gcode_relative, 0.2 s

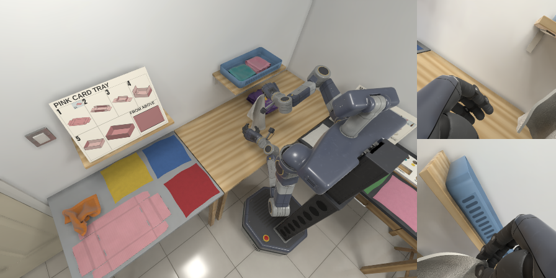R 514 -76 374, 43 -47 -77, 87 0 48, 0, tips 16 40 123, 20 55 127, 4 52 124, -12 48 122, -28 50 109. L 463 31 185, 65 -65 -39, -73 -69 -6, 35, tips 15 -22 124, 21 -72 126, 4 -72 125, -13 -72 122, -28 -75 109. Base. Camera -67 754 1225, 47 -34 -81, -56 -83 2

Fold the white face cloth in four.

T2 G91 G1 X-1.5 Y-11.0 Z4.6 A-0.4 B-0.5 C4.5 S35.1
